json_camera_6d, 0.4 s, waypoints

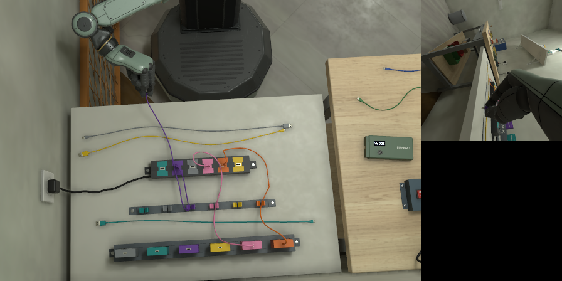R -197 -150 1422, 16 80 58, 95 3 -31, 0, tips 18 47 149, 24 64 151, 8 55 76, -14 52 67. Base. Camera 2269, 0 -20 -98
{"arm": {"position": [-0.197, -0.150, 1.422], "rotation": [0.262, -0.597, 0.758, 0.952, 0.029, -0.306], "gripper": 0.000, "thumb": [0.018, 0.047, 0.149], "index": [0.024, 0.064, 0.151], "middle": [0.008, 0.055, 0.076], "ring": [-0.014, 0.052, 0.067]}, "base": [0.000, 0.000, 0.000]}

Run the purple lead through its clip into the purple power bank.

{"arm": {"position": [-0.157, -0.127, 1.305], "rotation": [0.501, -0.574, 0.648, 0.859, 0.424, -0.287], "gripper": 0.000, "thumb": [0.021, 0.064, 0.144], "index": [0.026, 0.046, 0.144], "middle": [0.008, 0.054, 0.076], "ring": [-0.014, 0.052, 0.067]}, "base": [0.000, 0.000, 0.000]}
